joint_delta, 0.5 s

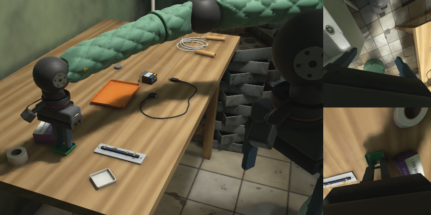R joints 85 31 -92 42 -89 83 -23, 1059 -426 777, 0 0 -100, 56 -83 0, 17. L joints 98 32 -88 84 95 -97 52, 890 129 1002, 0 0 -100, 0 -100 0, 110. Torso joints 543. Camera 1225 347 1356, -45 -72 -53, -85 52 1

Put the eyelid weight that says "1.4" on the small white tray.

R500499500498501501499515
